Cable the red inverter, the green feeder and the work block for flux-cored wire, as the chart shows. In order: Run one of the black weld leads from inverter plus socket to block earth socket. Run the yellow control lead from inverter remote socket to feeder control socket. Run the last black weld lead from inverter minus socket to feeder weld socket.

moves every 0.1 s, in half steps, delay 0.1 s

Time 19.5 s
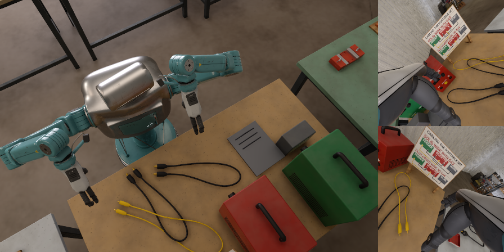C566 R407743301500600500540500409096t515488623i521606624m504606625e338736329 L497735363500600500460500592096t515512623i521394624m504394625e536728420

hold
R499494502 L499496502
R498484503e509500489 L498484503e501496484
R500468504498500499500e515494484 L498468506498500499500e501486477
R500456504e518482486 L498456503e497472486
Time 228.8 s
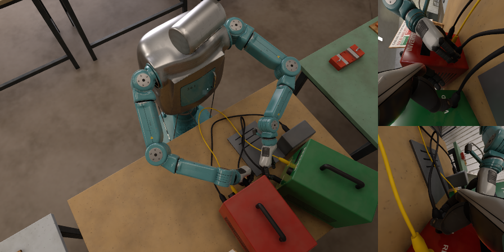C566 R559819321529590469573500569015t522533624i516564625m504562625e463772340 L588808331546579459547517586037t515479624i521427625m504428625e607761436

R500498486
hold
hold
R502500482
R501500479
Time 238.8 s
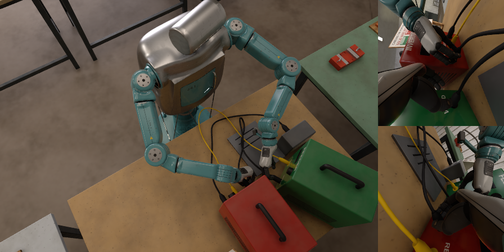C566 R559818321520593468584500554017t516532624i521564625m504564626e462771340 L587808331546579459548517586037t515479624i521427625m504428625e607761436

Rt500499500i500501500m500501500 L494448558510512504500
Rt500499500i500501500m500501500 L494440570513514506500
Rt500499499i500502499m500502499 L495434575515516507500
Rt500498499i500501499m500502499 L494434577515518507500
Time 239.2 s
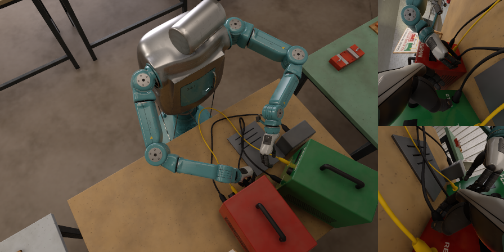C566 R559818320520593469584500554021t516530624i522566626m504566626e462771340 L586797343540583461555513583037t515479624i521427625m504428625e613753444

R500500500t500494500i499505500m500505500 L494432577515518507500e525436558
R499498502t499492501i499508500m500507500 L494432577516516505500
R497486505i499506500m500505500 L494432577516516505500
R494470510i500501500m500502500 L493434576515516507500
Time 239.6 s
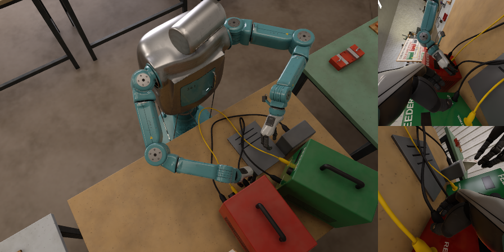C566 R559817320520593469584500554034t516524624i521573626m504572625e462771340 L584783359532588465564507576037t515479624i521427625m504428625e618740456

R489452517 L494432574515516507500
R486440522 L494432574515518507500
R480432525 L493432576515518507500
R472430525502500501500 L494432577516516505500
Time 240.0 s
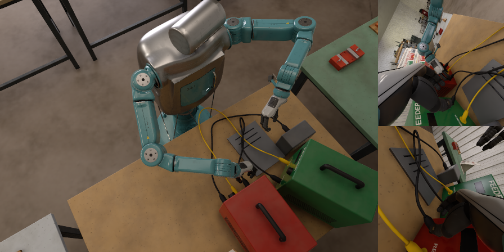C566 R556807324520593468584500554036t515522625i521572626m504573626e459768338 L582769375524592470573504569037t515479624i521427625m504428625e620734467

R460428527503500502500e462464485 L494432577516516505500
R449428529 L495434572513516506500
R441430529505498503500 L495444561511514505500
R439430530505498503500 L496458547510512504500
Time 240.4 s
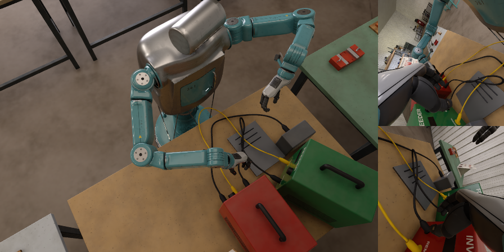C566 R547792330520593469584500554036t515522625i521572626m504573626e451761335 L581755391517595476580501560037t515479624i521427625m504428625e620730477

R437430529505498503500 L498476525e496488510
R437430529505498503500 L500490507503502502500
R437430529507498504500
R438430532507498504500
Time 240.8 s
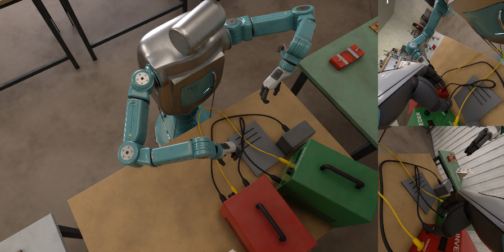C566 R534777336518594473583500555036t515522625i521572626m504573626e441755334 L580751396515597478582500557037t515479624i521427625m504428625e620728479

R438430532505498503500e457460504
R437430529505498503500
R437428529505498503500
R439432530507498504500 L500502500
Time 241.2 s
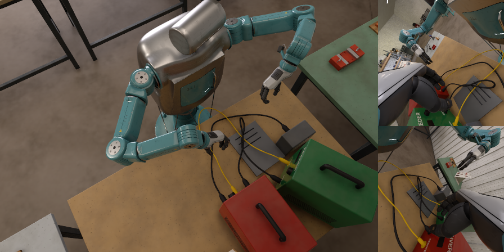C566 R520762342516596476583500556036t515522625i521572626m504573626e431747334 L580751396515597479582500557037t515479624i521427625m504428625e620728479

R449442525
R461456518503498502500
R479476511
R493492503
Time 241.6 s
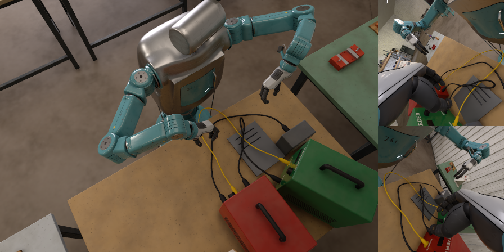C566 R510751347515596478582500557036t515522625i521572626m504573626e426742336 L580751396515597479582500557037t515479624i521427625m504428625e620728479

hold
hold
hold
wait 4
B496500500
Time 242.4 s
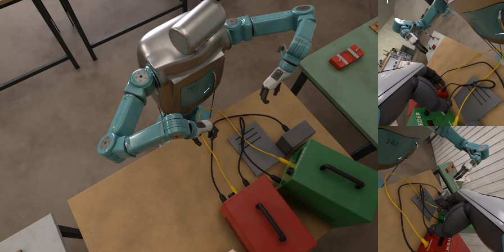C566 R510751347515597479582500557036t515522625i521572626m504573626e425742336 L580751396515597479582500557037t515479624i521427625m504428625e620728479

B484501500
B468502500
B456502500
B453502500
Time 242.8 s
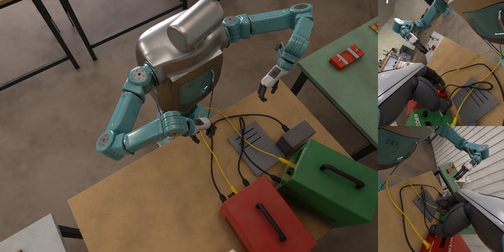C566 R507752352515597479582500557036t515522625i521572626m504573626e422742342 L577752401514597479582500557037t515479624i521427625m504428625e616728485

B459502500
L502502497 B472502500
hold
hold
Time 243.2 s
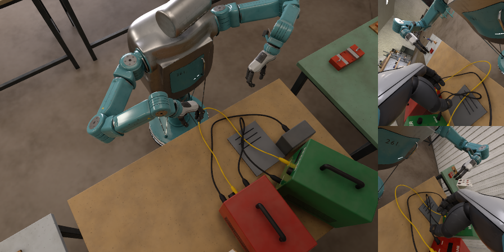C566 R497751369515596478582500557036t515522625i521572626m504573626e412742357 L567751417515597478582500557037t515479624i521427625m504428625e607728500

hold
hold
hold
hold
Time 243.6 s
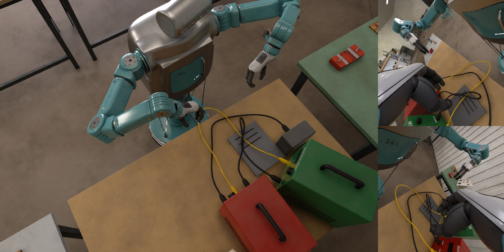C566 R498751368515597479582500557036t515522625i521572626m504573626e413742356 L568751416515597479582500557037t515479624i521427625m504428625e607728500

hold
B502500500
B511499500
B526498500
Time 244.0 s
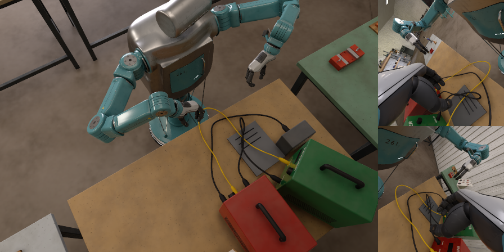C566 R498751368515596479582500557036t515522625i521572626m504573626e413742356 L567751416515597479582500557037t515479624i521427625m504428625e607728500

B540497499
B546497499
B543497499
B531498500
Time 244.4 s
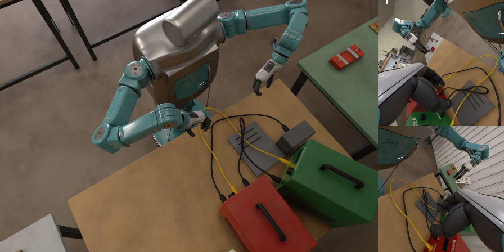C566 R505751354515597479582500557036t515522625i521572626m504573626e420742343 L575751403515597479582500557037t515479624i521427625m504428625e615728486

B514499500
hold
hold
hold
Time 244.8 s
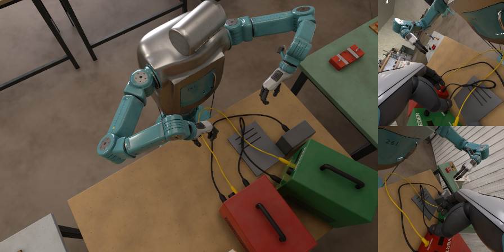C566 R510751347515597479582500557036t515522625i521572626m504573626e425742336 L580751395514597479582500557037t515479624i521427625m504428625e619728479

hold
hold
hold
R511518490498500499500t500504500i500497500m500497500
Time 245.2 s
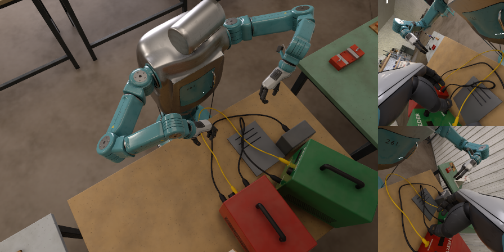C566 R509751348515597479582500557036t515522625i521572626m504573626e424742336 L579751396515597479582500557037t515479624i521427625m504428625e619728479

R526540478496500500500t500505499i500497499m500498499
R538564465496502500500t501515497i500490498m500495499
R547576459494502498500t500503500i500498500m500499500
R551582457492502497500t501510498i500494499m500497499
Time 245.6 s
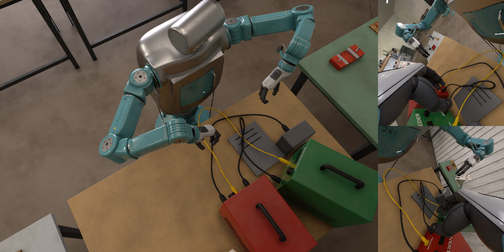C566 R514759344515596476582501557026t515528624i521568625m504570625e426745336 L579751396515597479582500557037t515479624i521427625m504428625e619728479

R551582457492502497500t499494501i500503501m500500501
R549584455492502497500
R550584454492502497500m500500501
R552584455492502497500e533532500
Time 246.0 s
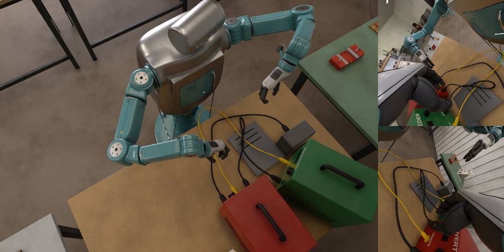C566 R525776334516595472583502555024t515529624i521567625m504569625e432754335 L579751396515597479582500557037t515479624i521427625m504428625e619728479

R552584455492502497500e535530501
R552582455490502496500
R551582457492500497500
R542568463492500497500
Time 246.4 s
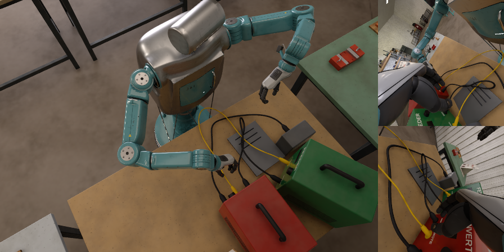C566 R536794325517593467584504554027t515526624i521568625m504568626e440761335 L579751396515597479582500557037t515479624i521427625m504428625e619728479

R531552473494502498500
R517528485
hold
hold
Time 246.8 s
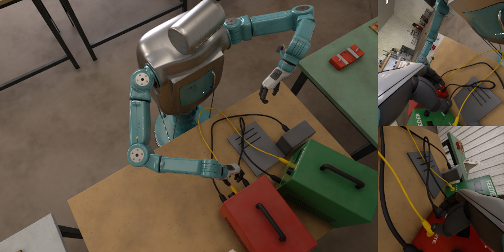C566 R542805319517591464584505554027t515526624i521568625m504568626e446765336 L579751396515597479582500557037t515479624i521427625m504428625e619728479

hold
hold
R502508494501500498500
R505520489503500495500
R505532484504500493500
